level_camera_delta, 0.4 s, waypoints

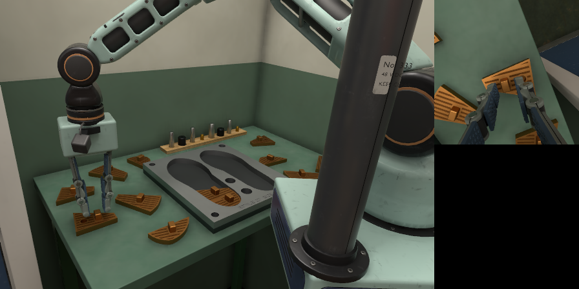R -229 385 566, 0 100 -1, -88 0 -48, 28. Base. Camera 1284, 2 39 92, 100 -5 0

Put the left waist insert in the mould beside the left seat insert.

R500513500500500500472
